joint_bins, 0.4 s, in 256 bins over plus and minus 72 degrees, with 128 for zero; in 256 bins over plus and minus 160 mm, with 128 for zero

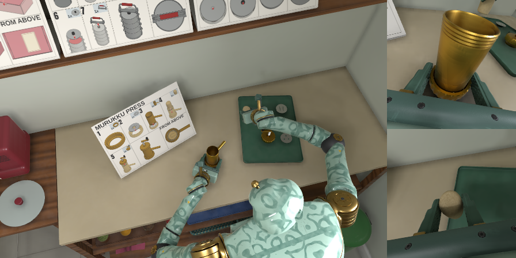R joints 81 35 -69 95 60 -86 -97, 685 -171 109, 72 2 -69, 2 -100 -1, 38. L joints 32 33 -45 114 32 -41 -151, 544 55 17, 70 -61 -37, -66 -75 1, 67. Torso joints 246. Base. Camera -80 314 1467, 48 -14 -86, -33 -94 -3

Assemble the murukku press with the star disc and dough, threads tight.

131 129 127 154 141 127 116 85 128 128 128 128 128 128 128 130 128 128 128 128
